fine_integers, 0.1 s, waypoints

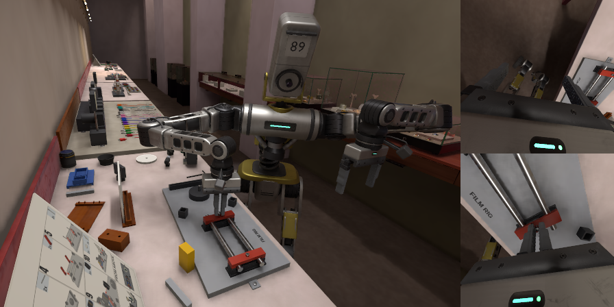R 380 -182 892, 5 1 -100, 29 -96 1, 9. L 381 199 1031, 0 0 -100, 50 -87 0, 110. Base. Camera 1021 -115 1354, -92 -7 -38, -10 99 7
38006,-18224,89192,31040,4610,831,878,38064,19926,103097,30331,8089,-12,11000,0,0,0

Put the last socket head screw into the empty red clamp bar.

37961,-18257,89146,31048,4579,754,38,38019,19976,103125,30306,8224,-15,11000,-5,-4,-3
